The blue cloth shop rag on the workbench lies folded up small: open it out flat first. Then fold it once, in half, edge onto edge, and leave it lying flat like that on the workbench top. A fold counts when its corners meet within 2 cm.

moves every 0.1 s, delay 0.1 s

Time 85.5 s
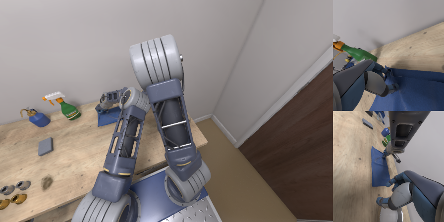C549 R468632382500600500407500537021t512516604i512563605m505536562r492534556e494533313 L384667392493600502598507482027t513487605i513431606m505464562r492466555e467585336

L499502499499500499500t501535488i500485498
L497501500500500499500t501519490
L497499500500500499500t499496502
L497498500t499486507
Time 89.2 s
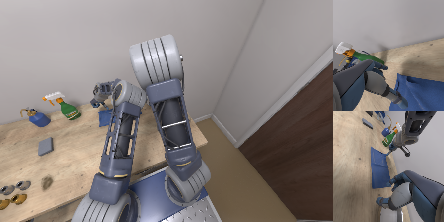C549 R468632382500600500407500537021t512516604i512563605m505536562r492534556e494533313 L385653391498600501597502477052t512505604i512417605m505464562r492466555e464572331

L507503496500518500500i500511500
L507503496500518499500t500496499i500510500
L507503496499518499500t500497498i500510500
L507503496499518500500t500494499i500511500
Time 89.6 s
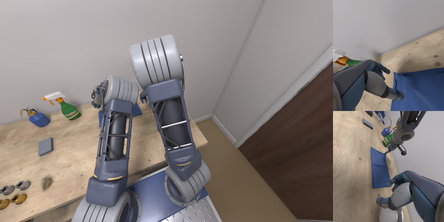C549 R468632382500600500407500537021t512516604i512563605m505536562r492534556e494533313 L388655390499600501588501452035t513495605i512431606m505464562r492466555e457563326

L507502496500518500500t500492500i500512500
L507502496500518499500t500490500i500506500
L507502496500518499500t500489500i500507500
L506502497500516499500t500490500
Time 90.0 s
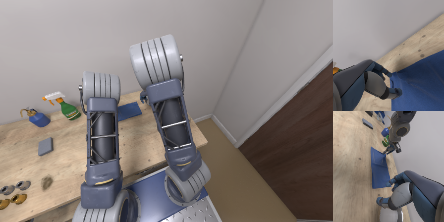C549 R468632382500600500407500537021t512516604i512563605m505536562r492534556e494533313 L391656389499600500572500430021t513486605i513443606m505464562r492466555e445556320

L505502498500513499500t500497499i500504499
L503500498500508499500t500495499i501508498m500500499r500500499
L501500498501503500500t500495500i500501500m499500500r499500500
L501505499502500501500t500496500i500499500m500500501r499500500
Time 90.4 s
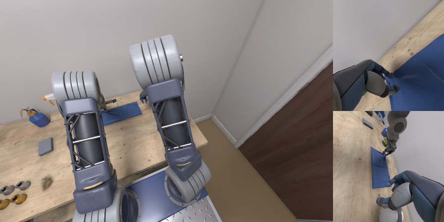C549 R468632382500600500407500537021t512516604i512563605m505536562r492534556e494533313 L392657388500600500559500419010t513479604i513450605m505464562r492466555e437554316

L500512499503499502500m500500501r500500501
L500516498503500503500t500498500
L500516498503500503500
L501513499
